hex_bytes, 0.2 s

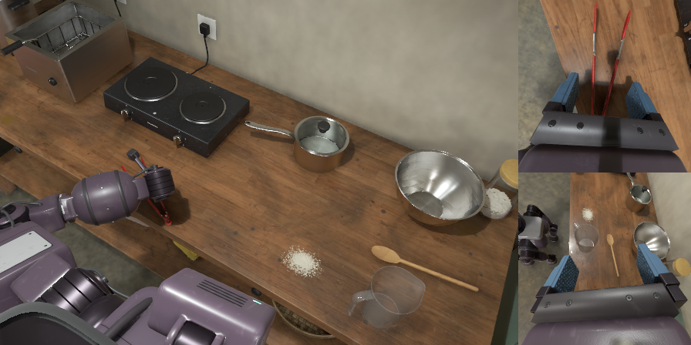R 532 633 298, -60 56 57, 44 -36 82, 94. L -283 981 726, -36 77 52, 83 1 56, 76. Camera 1052, 3 78 63, 100 -4 0

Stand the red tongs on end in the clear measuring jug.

8008008008008008000007AE7FE9198008008004C4
